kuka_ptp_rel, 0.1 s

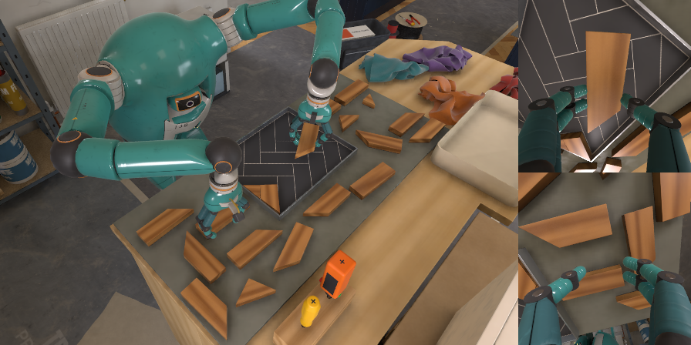R joints 119 66 -79 87 -80 96 -31, 567 -232 89, -2 -7 -100, -21 -97 7, 53, tips 0 -36 145, 12 34 147, -12 34 147. L joints 135 62 -100 94 -64 80 86, 526 141 88, -5 -3 -100, 86 50 -6, 44, tips 0 31 145, 12 -31 147, -12 -31 146. Torso joints 382. Base. Camera 963 -525 841, -45 47 -76, 71 70 1

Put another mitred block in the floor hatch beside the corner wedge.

R: PTP_REL {A1 -0.85, A2 1.75, A3 0.48, A4 0.10, A5 0.00, A6 -0.38, A7 -3.84}
R: GRIP(52.9)
L: PTP_REL {A1 -0.32, A2 -4.00, A3 0.44, A4 -4.25, A5 0.71, A6 0.19, A7 2.02}
L: GRIP(29.4)
